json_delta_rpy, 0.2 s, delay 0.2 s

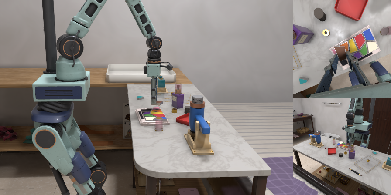R 422 85 82, 2 -1 -100, -20 -98 0, 33. Base. Camera 247 -1459 537, 9 96 -28, 100 -8 2

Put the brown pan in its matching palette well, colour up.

{"arm": {"position": {"x": -10.7, "y": 3.6, "z": -4.8}, "rotation": {"roll": -0.4, "pitch": 0.0, "yaw": 2.2}, "grip": 0.17}}
